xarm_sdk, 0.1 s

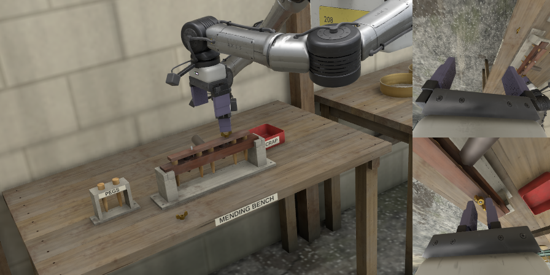R 281 -385 190, -1 1 -100, -52 -85 0, 20. L 527 -1 437, 0 0 -100, 0 -100 0, 94. Base. Camera 1082 1049 862, -41 -82 -39, -86 49 -13
right.set_servo_cartesian([281.0, -384.6, 189.6, -179.9, 0.5, -31.5])
right.set_gripper_position(185)
left.set_servo_cartesian([527.4, -0.9, 437.4, 179.9, 0.0, 0.0])
left.set_gripper_position(850)
base.move(0.0, 0.0, 0.0)

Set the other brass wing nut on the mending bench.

right.set_servo_cartesian([280.7, -383.2, 189.6, -179.9, 0.0, -62.5])
left.set_servo_cartesian([527.3, -0.8, 437.2, 179.9, 0.0, 0.0])
